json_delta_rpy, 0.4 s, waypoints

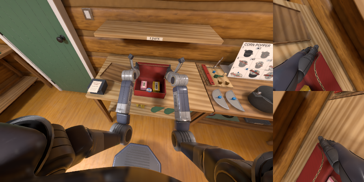R 665 -82 189, 60 76 -25, 59 -63 -51, 28, tips 56 104 74, 26 141 101, 4 153 102, -18 145 98, -40 123 85. L 666 17 185, 60 -76 -25, -59 -63 51, 29, tips 56 -104 73, 27 -143 97, 4 -153 102, -17 -145 98, -40 -123 85. Base. Head 8 53. Camera 107 10 636, 59 8 -80, 14 -99 0

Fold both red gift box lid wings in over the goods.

{"right": {"position": {"x": -30.8, "y": 6.1, "z": -12.9}, "rotation": {"roll": -0.4, "pitch": -8.7, "yaw": 3.9}, "grip": 0.31, "thumb": {"thumb_x": -1.0, "thumb_y": -2.0, "thumb_z": 4.0}, "index": {"index_x": 0.3, "index_y": 2.8, "index_z": -3.8}, "middle": {"middle_x": -0.3, "middle_y": -0.8, "middle_z": -0.1}, "ring": {"ring_x": 0.7, "ring_y": -0.7, "ring_z": -0.3}, "little": {"little_x": 0.1, "little_y": 0.0, "little_z": 0.0}}, "left": {"position": {"x": -30.1, "y": -5.4, "z": -12.3}, "rotation": {"roll": 0.4, "pitch": -8.4, "yaw": -4.0}, "grip": 0.32, "thumb": {"thumb_x": -1.0, "thumb_y": 2.0, "thumb_z": 4.0}, "index": {"index_x": 0.1, "index_y": 0.4, "index_z": 0.3}, "middle": {"middle_x": -0.2, "middle_y": 0.3, "middle_z": 0.4}, "ring": {"ring_x": -0.1, "ring_y": 0.5, "ring_z": 0.2}, "little": {"little_x": 0.0, "little_y": 0.2, "little_z": 0.2}}, "base": {"forward": -0.1, "left": -0.1, "turn_left": 0.0}, "head": {"pan": -0.1, "tilt": 0.0}}
